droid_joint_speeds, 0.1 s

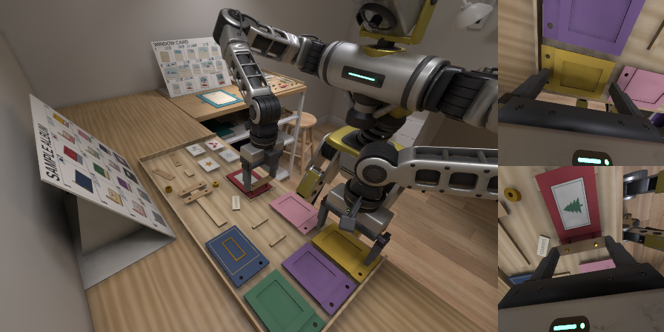R joints 109 18 -122 105 -77 62 -14, 395 -53 55, 0 0 -100, -100 -4 0, 84. L joints 97 54 -111 122 -95 75 -110, 364 204 42, 0 0 -100, 4 -100 0, 110. Torso joints 356. Base. Camera 726 324 472, -49 -64 -59, -80 60 2

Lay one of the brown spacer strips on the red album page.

[-0.16, -0.04, -0.08, -0.05, -0.16, -0.11, 0.05, 0.26, -0.06, -0.02, -0.03, -0.02, -0.07, -0.05, 0.02, 0.00, 0.001, 0.000, 0.000, 0.00]
